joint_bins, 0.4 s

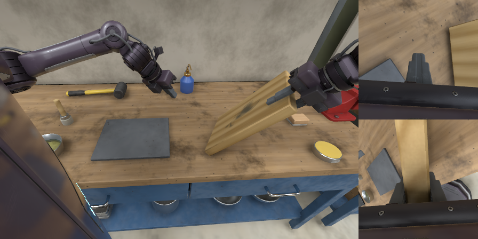R joints 108 31 -122 75 -39 43 -43, 613 -81 236, 1 58 -81, 24 -79 -56, 30. L joints 23 55 -22 109 -64 -33 116, 558 260 155, 57 -18 -80, 11 -95 29, 0. Torso joints 766. Camera 143 -124 502, 58 49 -64, 66 -75 2

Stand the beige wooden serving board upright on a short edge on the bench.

158 79 128 141 95 97 159 1 128 128 128 128 128 128 128 0 128
